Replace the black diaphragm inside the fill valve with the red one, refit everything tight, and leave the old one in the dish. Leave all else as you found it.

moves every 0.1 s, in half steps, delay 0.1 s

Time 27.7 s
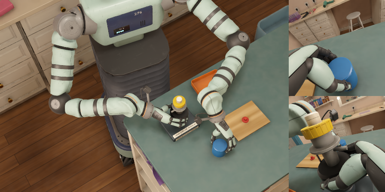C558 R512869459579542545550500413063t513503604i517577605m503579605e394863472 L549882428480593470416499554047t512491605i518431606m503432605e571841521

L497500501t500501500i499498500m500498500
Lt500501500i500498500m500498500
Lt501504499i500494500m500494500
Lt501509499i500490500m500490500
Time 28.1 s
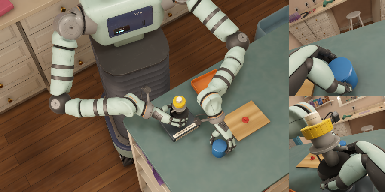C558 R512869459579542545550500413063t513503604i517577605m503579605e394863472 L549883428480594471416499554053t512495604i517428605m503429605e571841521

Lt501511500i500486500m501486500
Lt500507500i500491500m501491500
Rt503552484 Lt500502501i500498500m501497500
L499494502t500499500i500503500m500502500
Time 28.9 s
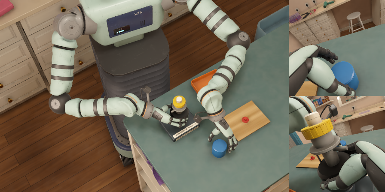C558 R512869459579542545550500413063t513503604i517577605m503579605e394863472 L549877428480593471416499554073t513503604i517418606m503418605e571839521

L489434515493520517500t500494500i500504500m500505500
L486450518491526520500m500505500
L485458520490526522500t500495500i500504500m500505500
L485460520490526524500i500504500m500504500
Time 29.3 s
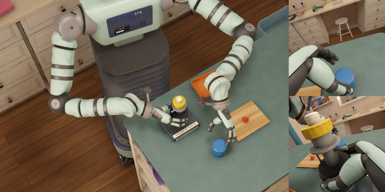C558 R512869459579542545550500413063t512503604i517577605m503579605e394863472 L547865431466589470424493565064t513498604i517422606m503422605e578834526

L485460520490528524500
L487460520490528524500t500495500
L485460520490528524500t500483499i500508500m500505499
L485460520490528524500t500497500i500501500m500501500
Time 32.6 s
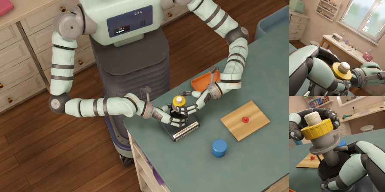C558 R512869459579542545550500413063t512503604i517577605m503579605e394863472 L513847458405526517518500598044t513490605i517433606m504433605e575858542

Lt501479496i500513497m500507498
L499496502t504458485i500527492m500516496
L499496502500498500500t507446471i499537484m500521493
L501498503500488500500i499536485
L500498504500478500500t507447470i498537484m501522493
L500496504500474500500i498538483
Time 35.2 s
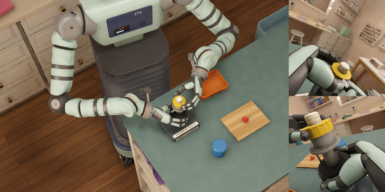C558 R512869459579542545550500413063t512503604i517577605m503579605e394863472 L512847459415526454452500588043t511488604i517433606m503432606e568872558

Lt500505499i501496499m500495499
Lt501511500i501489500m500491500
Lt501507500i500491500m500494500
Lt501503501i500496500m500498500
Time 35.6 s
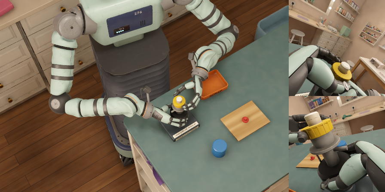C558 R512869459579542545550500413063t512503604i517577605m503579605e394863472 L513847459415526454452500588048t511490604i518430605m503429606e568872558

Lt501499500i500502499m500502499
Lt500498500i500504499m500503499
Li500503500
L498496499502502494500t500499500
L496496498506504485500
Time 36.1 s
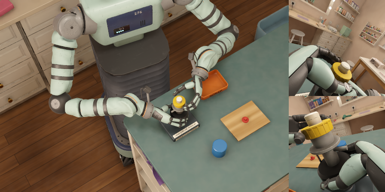C558 R512869459579542545550500413063t512503604i517577605m503579605e394863472 L513847459415527454452500588055t512495604i518427605m504427605e568872558

L496494498511506479500
L496492498514508473500
L496492498515510470500
L496494498514510467500
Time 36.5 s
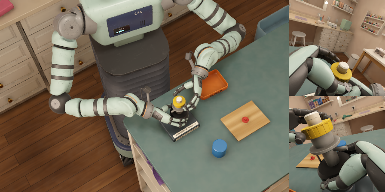C558 R512869459579542545550500413063t512503604i517577605m503579605e394863472 L512847459419545461457500590055t513494604i518427605m504427605e574864552

L496494498514510467500
L496492500514508469500
L496492500514508469500
L494492498512510468500
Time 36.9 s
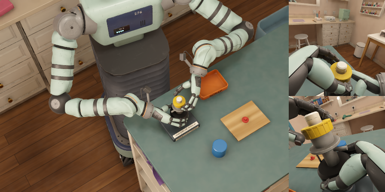C558 R512869459579542545550500413063t512503604i517577605m503579605e394863472 L512847459431567472463500593055t513494604i518427605m504427605e580851543

L494494498512510468500
L494494499512510468500
L494494499510508467500
L494494499510508467500
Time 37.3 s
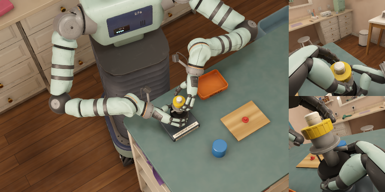C558 R512869459579542545550500413063t512503604i517577605m503579605e394863472 L512847459448584483470500595055t513494604i518427605m504427605e581840534

L494494499510510467500
L494494499510510467500
L494494499508508466500
L494496499508508466500
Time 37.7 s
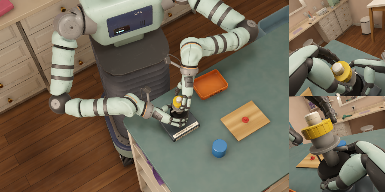C558 R512869459579542545550500413063t512503604i517577605m503579605e394863472 L512847459470595493476500597055t513494604i518427605m504427605e579830526

L494496499508510466500
L494496499507510468500t500497500i500503500m500503500
L494496499505506474500t500493500i500504500m500502500
L496496500502504481500t501479498i500513499m500507500
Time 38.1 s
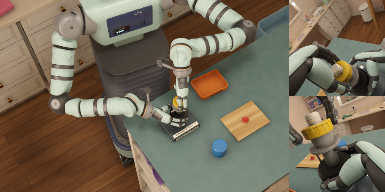C558 R512869459579542545550500413063t512503604i517577605m503579605e394863472 L511846459494600499483500599052t513493604i518428605m504428605e574821518

L497496501502504490500t500494500i500504500m500502500
Lt500504500i500498500m500500501
Li500496500m500498500
Lt500505500
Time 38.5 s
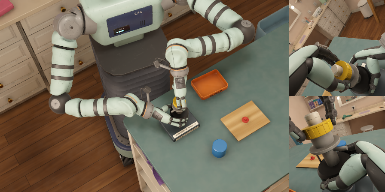C558 R512869459579542545550500413063t512503604i517577605m503579605e394863472 L511846459500600500485500599046t513489604i518432605m504431605e572818516

Lt500498500i500503500m500503500
L497498501t500494500i500505500m500505500
Lt500494500i500505500
L497498501t500495500i500505500m500505500
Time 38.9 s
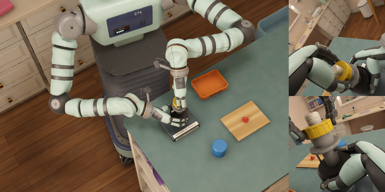C558 R512869459579542545550500413063t512503604i517577605m503579605e394863472 L511846459500600500485500599043t513489604i518433605m504433605e572818516

L497498501500496500500t500499500i500501500m500501500
L497498501500480500500t501491499i500505499m500502499e490492489
L497498501500460500500t501483498i499510499m500505499
L497498501500436500500t503478496i499513498m500507498
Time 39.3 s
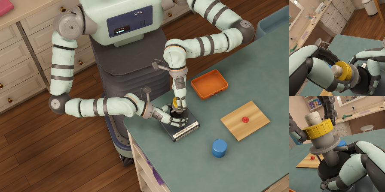C558 R512869459579542545550500413063t512503604i517577605m503579605e394863472 L511847459500600500478500598042t512489604i518434605m504434605e571817515

L497496501500418500500
L498496499501410498500t505479496i499514498m500509498
Re502496496 L497498501501410498500t505482496i499513498e416370472
L496500505501416498500t504484497i499511498m500508498e383328493
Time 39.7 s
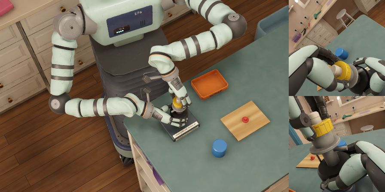C558 R512869459579542545550500413063t512503604i517577605m503579605e394863472 L511847458500600501424499564039t511486604i518435605m503434605e561799507

L498498504500420500500t504483497i499513498e354330510
L500496500497428501500t500492499i500507499m500505499e358382517
L500496500497442501500t498500500i500501500m500500501e388436512
L500496500500464500500t498501500i500499500m500499500e430474505
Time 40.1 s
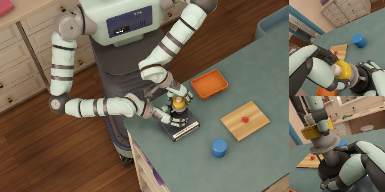C558 R512869459579542545550500413063t513503604i517577605m503579605e394863472 L511847458500600500401500513040t513486604i518434605m503434605e534766508

Lt499501500i500499500m500498500
L499496502500512500500t500502500i500498500m500498500
L499496502500536500500t500503500i500497500m500497500
L499498502500562500500t500506500i500496500m500496500
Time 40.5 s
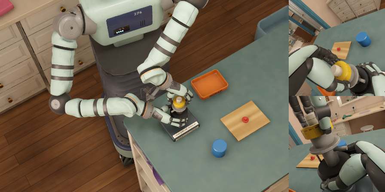C558 R512869459579542545550500413063t512503604i517577605m503579605e394863472 L511846458500600500400500510045t512489604i518432605m503431605e526763510

L501498503500584500500m500497500
L500498504499598502500t501503500i499498500
L498498504499602502500t501500500
L499498502500602500500
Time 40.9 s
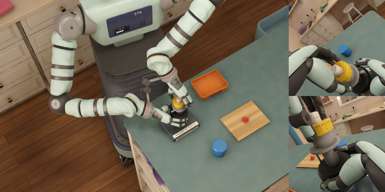C558 R512869459579542545550500413063t512503604i517577605m503579605e394863472 L511846458500600500421500561053t512494604i518428605m503428605e541763514

L499498502500602500500
L499498502501602503500
L499498502501602503500
L502498501499600502500
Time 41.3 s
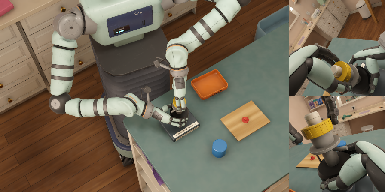C558 R512869459579542545550500413063t512503604i517577605m503579605e394863472 L511846459500600501497499600052t513493604i517428605m503428605e565774521

L500498500499598502500
L500498500500598500500
L498498499502600501500
L498498499501602503500
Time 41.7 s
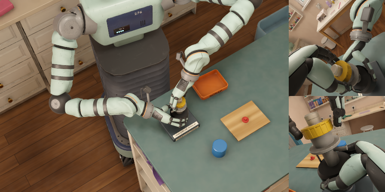C558 R512869459579542545550500413063t512503604i517577605m503579605e394863472 L512846459502600500566499575052t513493604i517428605m503428605e576785527

L498498499501602503500
L497498501501592503500t500495500i500504500m500505500
L496498500501572503500
L497496501499544502500t500495500i500504500m500505500
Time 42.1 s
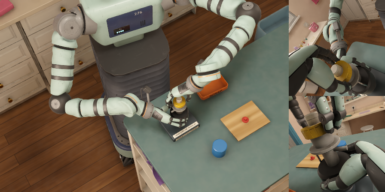C558 R512869459579542545550500413063t512503604i517577605m503579605e394863472 L512846459500600500599500513049t513491605i517430605m503430606e575799520

L497496501498518499500t500496500i500505500m500505500
Lt500501500i500505500m500506500
Li500505500m500506500
L499498502t500496500i500502500m500501500
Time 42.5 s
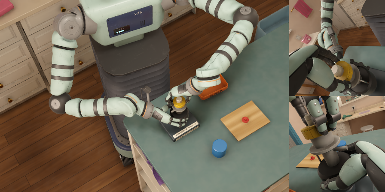C558 R512869459579542545550500413063t512503604i517577605m503579605e394863472 L511846459500600500600500499043t513490605i517434606m503435606e573802517

L499498502500488500500t500487499i500506499m501502499
L499498502500468500500t501479497i500510498m501504498e513488516
L500498500501442498500i500510498m501506498
L500498500501416498500t502481496i499512498m500507498
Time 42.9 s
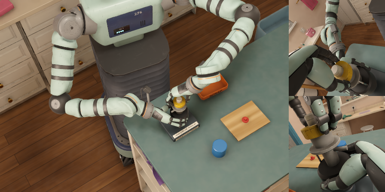C558 R512869459579542545550500413063t512503604i517577605m503579605e394863472 L511846459500600500599500510040t512488605i518435605m504436605e575800519

Re499496497 L497498501500402500500i499512498e511434540
L497498501499398502500t502482497
L497496501500400500500
L497496501500402500500
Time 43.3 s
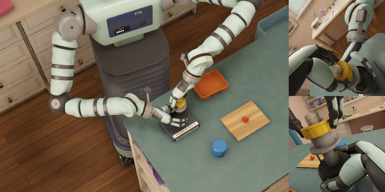C558 R512869459579542545550500413063t512503604i517577605m503579605e394863472 L511846459500600501562499578039t512488604i518435605m503436605e576787527

L497498501498400499500i499511498
L497498501498398499500t503482497
L498498499501398498500
Rt502551484i500465494 L498496499501396498500t504483497
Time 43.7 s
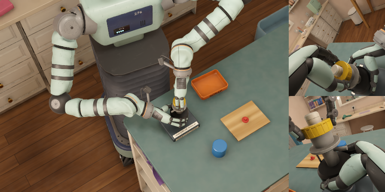C558 R512869459579542545550500413063t512503604i517577605m503579605e394863472 L511846459499600500491500600039t512488604i518435605m503436605e567774524

L499498502499396497500
L499498502500398496500
L498496499502398496500
L498498499501396498500
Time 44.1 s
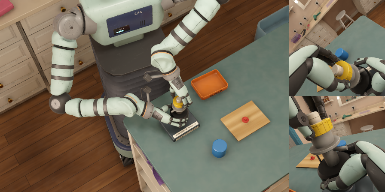C558 R512869459579542545550500413063t512503604i517577605m503579605e394863472 L512846459499600500424500565040t513488605i518435605m503436605e546764515

L497498501501406498500t501490499i500506499m500503499
L497496501501428498500t501499500i500501500m500501500
L497498501501452498500t501501500i500499500m500499500
Lt501501500i500498500m500498500
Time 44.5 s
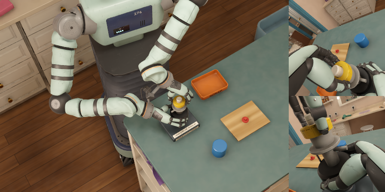C558 R512869459579542545550500413063t512503604i517577605m503579605e394863472 L512846458500600499400500508041t512489605i518435605m503436605e526761511

L497498503502504501500t501501500i500497500m500498500
L498496504502530501500t501502500i500497500m500497500
L499498502500556500500t500504500i500494500m500494500
L499498502500580500500t500503500i500496500
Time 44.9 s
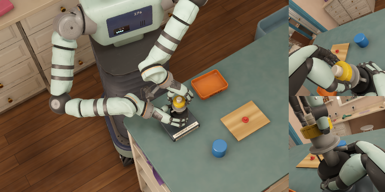C558 R512869459579542545550500413063t512503604i518577605m503579605e394863472 L512846458500600500402500519046t513491605i518432605m503432605e526761511

L499498502500596500500m501497500
L499498502500602500500
L499498502500602500500
L499498502500602500500
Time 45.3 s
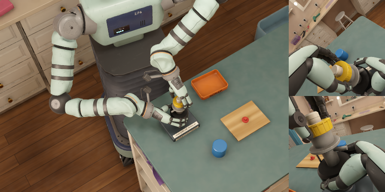C558 R512869459579542545549500413063t512503604i518577605m503579605e394863472 L511846458500600500439500579052t513493605i518428605m504428605e545763516

L499498502501602503500
L501498503501602503500
L502498501500600500500
L500498500500598500500
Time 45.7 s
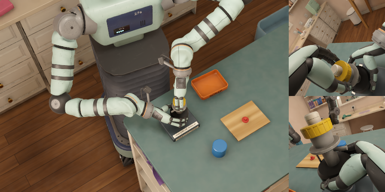C558 R512869459579542545549500413062t512503604i517577605m503579605e394863472 L512846459501600501512499599052t513493605i518428605m504428605e567774524

L498498499501598503500e546568514
L499498497501600503500
L501498498501602503500
L497498501501602503500
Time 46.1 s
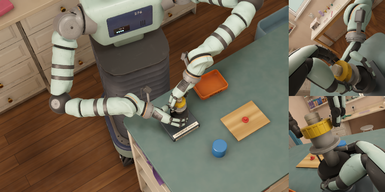C558 R512869459579542545549500413062t512503604i517577605m503579605e394863472 L512846459501600501577499564052t513493605i518428605m504428605e577788527

L497498503499596502500t500495500i500505500m500504500
L497498501499576502500m500505500
L497498501500550500500t500495500i500505500m500505500
L497498501500524500500t500495500i500505500m500505500
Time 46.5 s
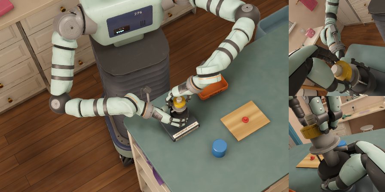C558 R512869459579542545549500413063t512503604i518577605m503579605e394863472 L512846459500600500600500505045t513490605i518432605m504432605e575801519

Li500501500m500505500
Rt503551484m500480498 Lt499500500m500501500
Lt500493499i500505499m500502499
Lt500487498i500509499m500504499
Lt501483497i499511498m500505498
Li499510499m500505499
L499498502t501483497i499512499m500507499
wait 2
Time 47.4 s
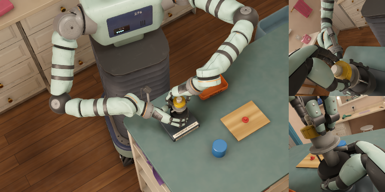C558 R512869459579542545549500413063t512503604i517577605m503579605e394863472 L512846459500600500600500499040t513487604i518434605m503435605e573802517

hold
L497498501500478500500
L497498501501452498500
L500498500501428498500e522464536
L500498500498408499500
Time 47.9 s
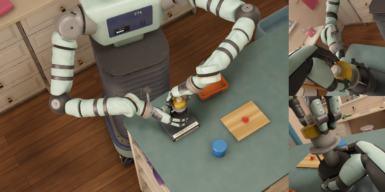C558 R512869459579542545549500413062t512503604i517577605m503579605e394863472 L512846459500600500599500517039t513487604i518435606m503435605e575800520

L499498502498400499500
L497498501500398500500
L497498501500400500500
L497498501500402500500
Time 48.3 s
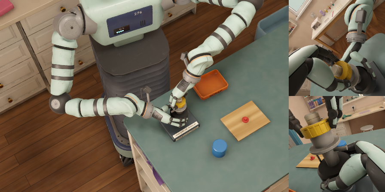C558 R512869459579542545550500413062t512503604i517577605m503579605e394863472 L511846459500600500562499578039t513487604i518435606m503435605e576786527

L498498499500400500500
L498498499501398498500
L498498499499396497500e411444455
L498498499499396497500
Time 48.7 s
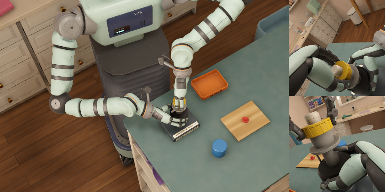C558 R512869459579542545549500413062t512503604i517577605m503579605e394863472 L511846459499600501492499600039t512487604i518435606m503435605e566774523

L500498500501396498500
L500498500502396496500
L500498500502396496500
L500498500501400498500t502486498i499509498m500505499
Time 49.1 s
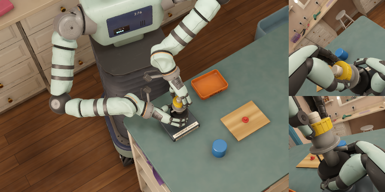C558 R512869459579542545550500413063t512503604i517577605m503579605e394863472 L511846458499600500423499564039t512487604i518435606m503435605e543763514

L499498502501418498500t501495500i500503500m500502500
L497498501501440498500t501500500i500499500m500499500
L497498501500466500500t500501500i500499500m500499500
L497498501502490501500t500502500i500498500m500498500
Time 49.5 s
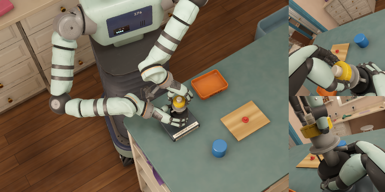C558 R512869459579542545550500413063t512503604i517577605m503579605e394863472 L512846458500600499400500507041t512488605i518434606m503434606e525762510

L499498502503518499500t500502500i500498500m500498500
L498498504501542498500t501505500i500495500m500495500
L499498502500568500500t501504500
L501498503500590500500
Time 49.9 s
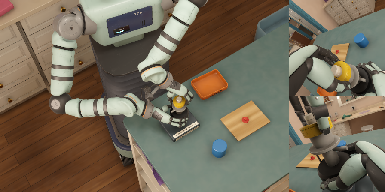C558 R512869459579542545550500413063t512503604i517577605m503579605e394863472 L511846458501600500402500518047t512491605i518431606m503431606e527761511

L501498503499600502500t500501500
L499498502499602502500
L499498502500602500500m501500500
L501498503500602500500
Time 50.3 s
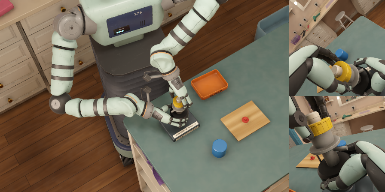C558 R512869459579542545549500413063t512503604i517577605m503579605e394863472 L511846458500600500439500579053t513493605i518428606m503428606e548764516

L501498503502602501500
L501498503502602501500
Rt504551484 L500498500499600502500
L500498500499598502500
